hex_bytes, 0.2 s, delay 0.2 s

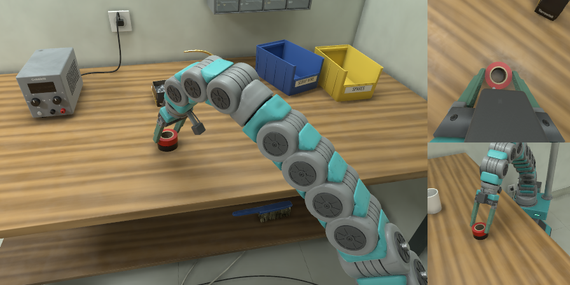R -137 527 724, -33 87 38, 75 0 66, 61. Camera 1328, 0 61 79, 100 0 0

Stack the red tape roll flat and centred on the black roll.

8027FD802800800800001
